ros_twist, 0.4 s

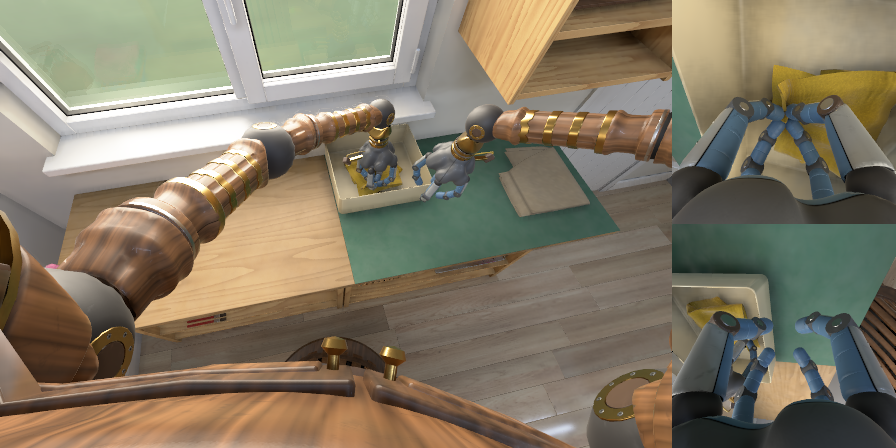R 675 -195 1011, 5 16 -99, -91 42 2, 51, tips 0 -35 179, 35 0 179, 0 35 179, -35 0 179. L 761 -34 883, -14 -8 -99, 26 96 -11, 8, tips 0 16 174, 13 1 172, -1 -12 172, -16 1 174. Base. Camera 104 7 1777, 46 7 -88, 15 -99 0

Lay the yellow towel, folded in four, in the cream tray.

right_twist: {linear: {x: 0.000, y: 0.000, z: 0.000}, angular: {x: 0.00, y: 0.00, z: 0.00}}
right_gripper: {position: 0.051}
right_thumb: {thumb_x: 0.000, thumb_y: 0.000, thumb_z: 0.000}
right_index: {index_x: 0.000, index_y: 0.000, index_z: 0.000}
right_middle: {middle_x: 0.000, middle_y: 0.000, middle_z: 0.000}
right_ring: {ring_x: 0.000, ring_y: 0.000, ring_z: 0.000}
left_twist: {linear: {x: -0.009, y: 0.000, z: -0.018}, angular: {x: 0.00, y: 0.01, z: -0.05}}
left_gripper: {position: 0.000}
left_thumb: {thumb_x: 0.000, thumb_y: 0.000, thumb_z: 0.000}
left_index: {index_x: 0.000, index_y: 0.000, index_z: 0.000}
left_middle: {middle_x: 0.000, middle_y: 0.000, middle_z: 0.000}
left_ring: {ring_x: 0.000, ring_y: 0.000, ring_z: 0.000}
cmd_vel: {linear: {x: 0.000, y: 0.000}, angular: {z: 0.000}}
